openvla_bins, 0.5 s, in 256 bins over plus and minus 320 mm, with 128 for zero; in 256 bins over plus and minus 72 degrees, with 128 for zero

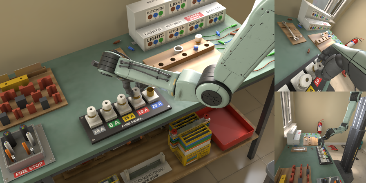R -6 -6 1249, 6 70 71, 66 -56 50, 26, tips 18 33 148, 31 78 150, 8 78 149, -14 51 68. Base. Camera 975, -6 -70 -71

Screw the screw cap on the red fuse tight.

128 127 127 125 104 103 73 127 124 128 128 131 128 128 131 129 128 128 128 128 128 128
